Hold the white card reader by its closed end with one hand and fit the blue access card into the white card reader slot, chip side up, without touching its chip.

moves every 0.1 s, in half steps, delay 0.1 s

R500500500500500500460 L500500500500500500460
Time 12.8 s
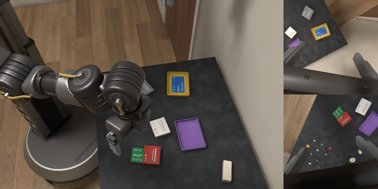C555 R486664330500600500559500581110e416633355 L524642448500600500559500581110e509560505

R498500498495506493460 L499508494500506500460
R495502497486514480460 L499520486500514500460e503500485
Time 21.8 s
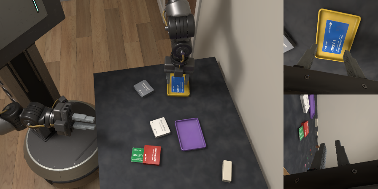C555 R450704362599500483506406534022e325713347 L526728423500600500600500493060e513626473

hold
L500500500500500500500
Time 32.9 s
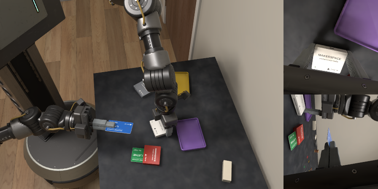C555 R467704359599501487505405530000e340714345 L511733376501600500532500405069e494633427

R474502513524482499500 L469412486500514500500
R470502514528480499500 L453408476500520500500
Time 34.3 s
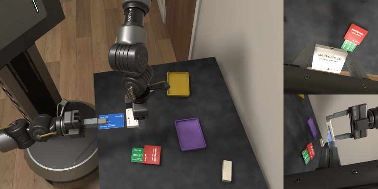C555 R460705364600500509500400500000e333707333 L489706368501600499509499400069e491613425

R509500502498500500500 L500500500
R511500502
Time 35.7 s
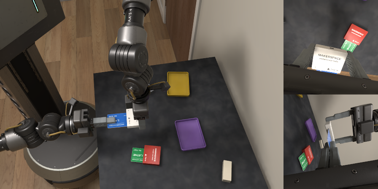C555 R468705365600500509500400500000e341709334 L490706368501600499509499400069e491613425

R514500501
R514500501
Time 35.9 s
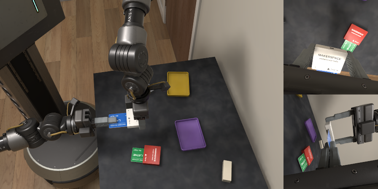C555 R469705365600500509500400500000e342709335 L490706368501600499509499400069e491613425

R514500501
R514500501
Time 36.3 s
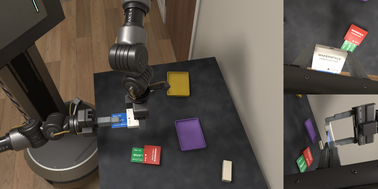C555 R472705365600500509500400500000e344709335 L490706368501600499509499400069e491613425

R515500503
R515500503
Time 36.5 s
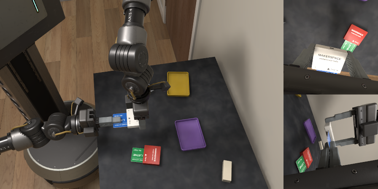C555 R473705365600500509500400500000e345709335 L490706368501600499509499400069e491613425

R514500501
L498498498500500502500
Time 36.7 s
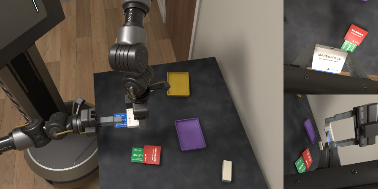C555 R474705365600500509500400500000e346709336 L490706368501600500509499400069e491613425

R506500501
hold
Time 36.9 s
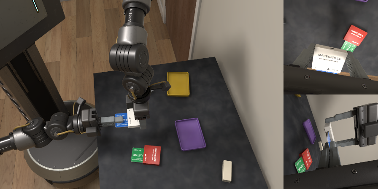C555 R474705365600500509500400500000e346709336 L490706368501600500509500400069e491613425

hold
R502500502
R500500500500500500522
hold
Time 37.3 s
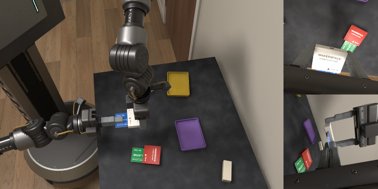C555 R474705365600500509500400500000e346709336 L490706368501600500509500400069e491613425

hold
hold
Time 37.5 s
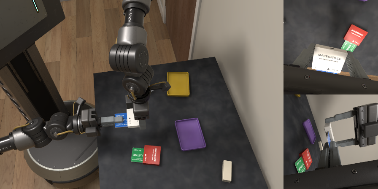C555 R474705365600499509499400500015e346709336 L490706368500600500509500400069e491613425

L500500502
hold
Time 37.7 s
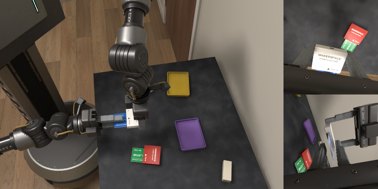C555 R474705365600500509500400500022e346709336 L490706368500600500509500400069e491613425

R496500501 L504500501
R482500499 L523502502
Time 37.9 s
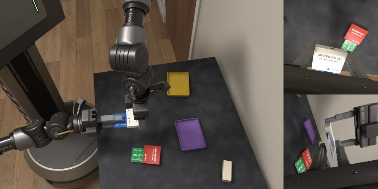C555 R474705365600500509500400500022e346709336 L490706368500600500509500400069e491613425

R463500497 L546508508500498500500
R442500495e446490482 L564530516500490500500
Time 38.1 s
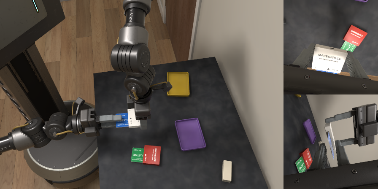C555 R472705365600500509500400500022e345709336 L492707368500600500509500400069e491613425

R428500493 L572554523500482500500
R429500493 L568578528500476500500
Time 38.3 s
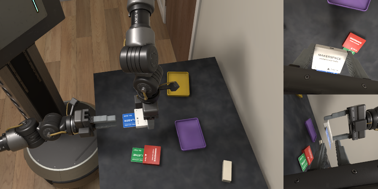C555 R466705365600500509500400500022e341709335 L498710370500600500513500401069e492615426

R442500495 L560588529500474498500
R467498498 L548596526500476498500
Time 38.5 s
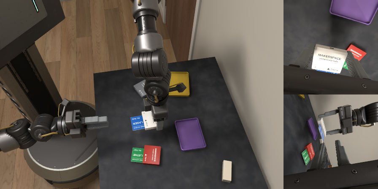C555 R458705364600500509500400500022e332707332 L506720373500600500523500403069e495624428

L535594522500480498500
R498500500 L519580513500488500500
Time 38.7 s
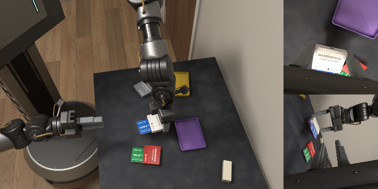C555 R457705364600500509500400500022e330707332 L509726375500600500528500404069e495627428

L509556504
L502532498
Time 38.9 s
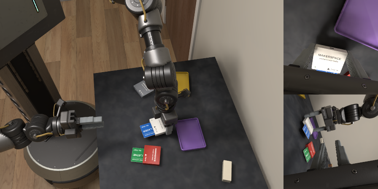C555 R457705364600500509500400500022e330707332 L511735376500600500532500405069e493635427

L498516500
hold
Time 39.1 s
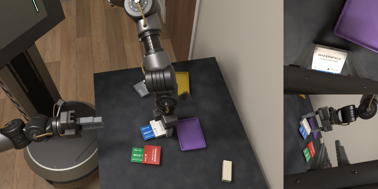C555 R457705364600500509500400500022e330707332 L511737376500600500532500405069e493637427

hold
L500500500
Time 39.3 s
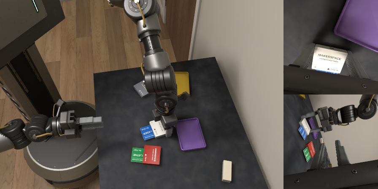C555 R457705364600500509500400500022e330707332 L511737376500600500532500405069e493637427

L500500500
hold
L500500500500500500510
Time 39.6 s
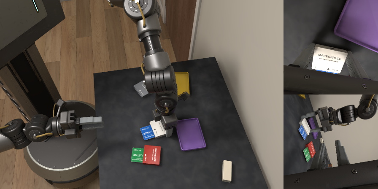C555 R457705364600500509500400500022e330707332 L511737376500600500532500405069e493637427

Le499494496
hold
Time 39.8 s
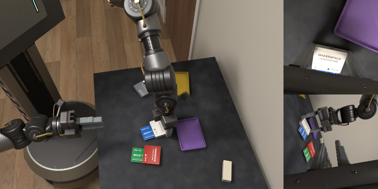C555 R457705364600500509500400500022e330707332 L511737376500600500532500405076e493637427

hold
L500490500500500500510
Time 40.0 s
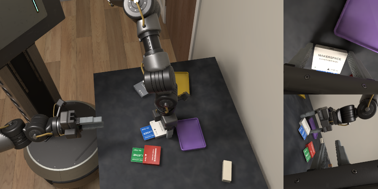C555 R457705364600500509500400500022e330707332 L511737376500600500532500405079e493637426

L500474500
L500446500
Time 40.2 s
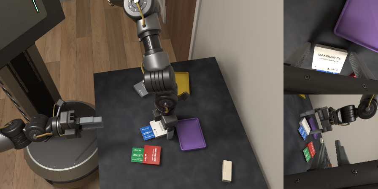C555 R457705364600500509500400500022e330707332 L511736376500600500532500405089e493636426

L498420500
L500410500
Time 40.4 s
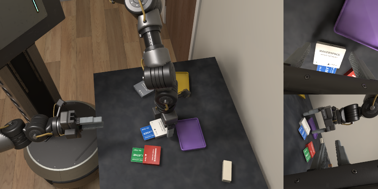C555 R457705364600500509500400500022e330707332 L511731376500600500532500405089e494633427

L498422500
L500448502
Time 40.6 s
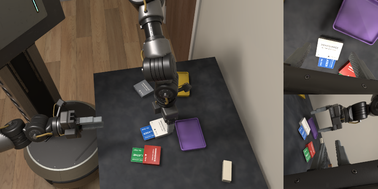C555 R457705364600500509499400500022e330707332 L511720376501600500532500405089e496624430

L500474502
hold
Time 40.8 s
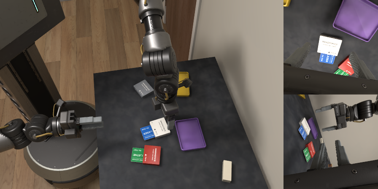C555 R457705364600500509500400500022e330707332 L511717376500600500532500405089e496622430

hold
hold
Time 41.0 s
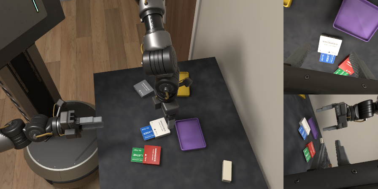C555 R457705364600500509500400500022e330707332 L511717376500600500532500405089e496622430

hold
hold
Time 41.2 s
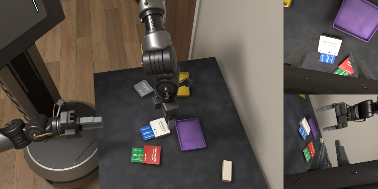C555 R457705364600500509500400500022e330707332 L511717376500600500532500405089e496622430

hold
hold
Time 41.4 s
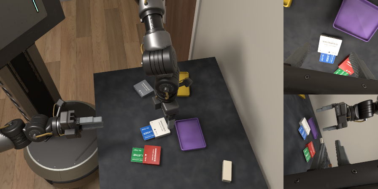C555 R457705364600500509500400500022e330707332 L511717376500600500532500405089e496622430

hold
hold
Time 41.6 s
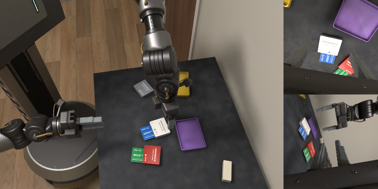C555 R457705364600500509500400500022e330707332 L511717376500600500532500405089e496622430

done
